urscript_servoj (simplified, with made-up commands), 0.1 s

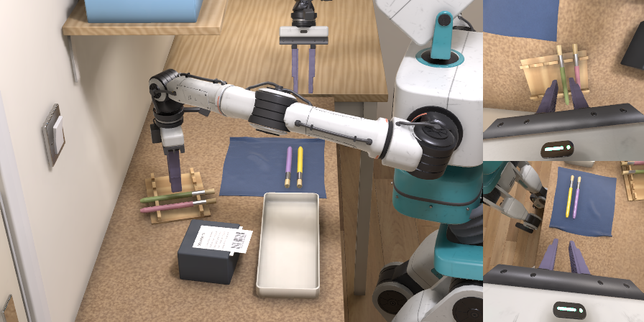R joints 118 59 -116 94 -52 81 -76, 445 -248 121, -12 41 -91, 96 27 0, 28. L joints 104 11 -124 41 122 -81 54, 633 184 61, 0 0 -100, -51 86 0, 30. Torso joints 266. Base. Camera -98 1606 1133, 31 -78 -54, -94 -34 -4
right: servoj([2.0517, 1.0236, -2.0201, 1.6457, -0.9057, 1.4089, -1.3326])
right: rq_move(199)
left: servoj([1.8111, 0.1946, -2.1568, 0.7069, 2.1372, -1.4213, 0.9386])
left: rq_move(196)
set_torso([0.266])
set_base([0.000, 0.000, 0.0000])

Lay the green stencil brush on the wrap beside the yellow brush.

left: servoj([1.7669, 0.2002, -2.1517, 0.7189, 2.1129, -1.3775, 0.9481])
set_base([0.000, 0.000, 0.0003])
